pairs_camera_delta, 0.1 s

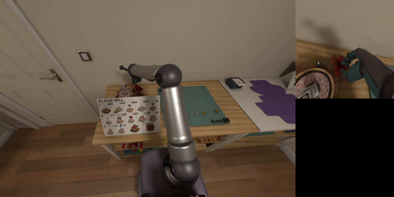R -122 -136 888, -22 67 71, 29 -65 70, 10, tips 16 37 121, 23 62 124, 6 62 123, -10 40 64, -21 39 58. Base. Camera 758, 0 -65 -76

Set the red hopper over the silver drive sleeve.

position x=+19 y=-1 z=+25 rotation rx=-2.1 ry=+6.6 rz=+9.9 grip=+16 thumb thumb_x=-1 thumb_y=-11 thumb_z=+3 index index_x=+1 index_y=+6 index_z=+2 middle middle_x=+0 middle_y=+5 middle_z=+2 ring ring_x=+0 ring_y=+0 ring_z=+1 little little_x=+0 little_y=+0 little_z=+1 | base forward=+0 left=+0 turn_left=+0.0
